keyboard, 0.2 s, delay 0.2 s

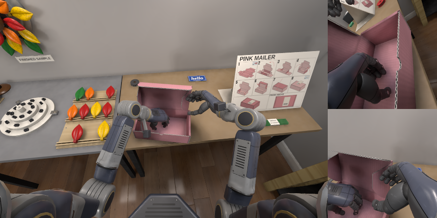R 111 464 380, -66 72 20, 1 -25 97, 50, tips 15 15 125, 21 79 126, 4 79 125, -12 80 122, -27 82 109. L -21 614 367, -2 100 8, -91 2 -41, 32, tips 15 -23 124, 21 -70 125, 4 -70 125, -13 -70 122, -28 -72 109. Base. Head 0 52. Camera 1432, 0 79 62, 100 0 0

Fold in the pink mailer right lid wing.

R> d5 s1 L> x15 thumb 0 -1 0
